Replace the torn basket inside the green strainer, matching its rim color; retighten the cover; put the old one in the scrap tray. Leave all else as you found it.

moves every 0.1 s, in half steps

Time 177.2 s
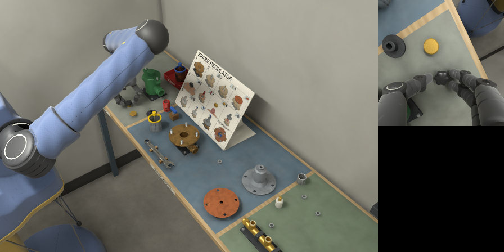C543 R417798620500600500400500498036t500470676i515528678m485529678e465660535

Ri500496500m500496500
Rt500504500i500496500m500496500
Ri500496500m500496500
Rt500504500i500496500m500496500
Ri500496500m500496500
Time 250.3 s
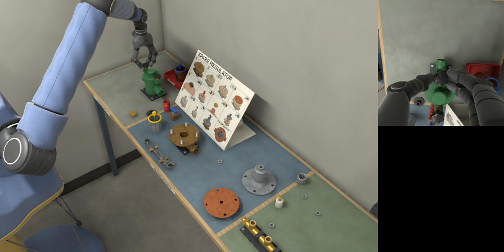C543 R438769660500600500582500557027t500474677i515523678m485524678e420634553

R497498499500532500500t500526489i500484494m500482493
R497498499500562500500t500534484i500478491m500476491
R498498501499590498500t500534483i500476490m500476490
R499496503499604498500t500536481i500473488m500474489
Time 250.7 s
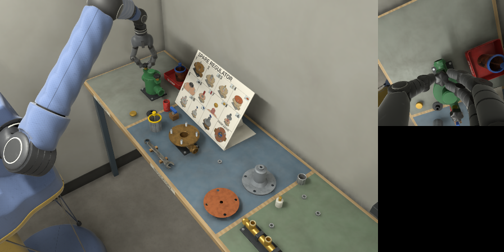C543 R438769660500600500600500508021t500478676i515522678m485521677e426637552

R499496503500608500500t500539478i500470486m500471487
R499496503500608500500t500541476i500469485m500470486e551548503
R498496501500608500500e561562506
R498496501500608500500
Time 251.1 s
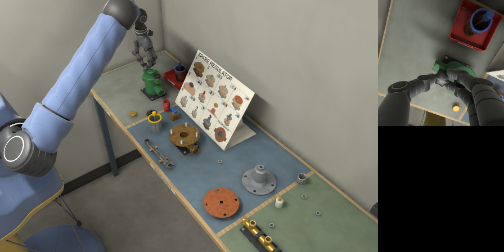C543 R438769660500600500575500433021t500478676i515522677m485520677e437646552

R498496501500608500500
R498496501499606498500
R497496499499606498500
R497496499500598500500e519532507
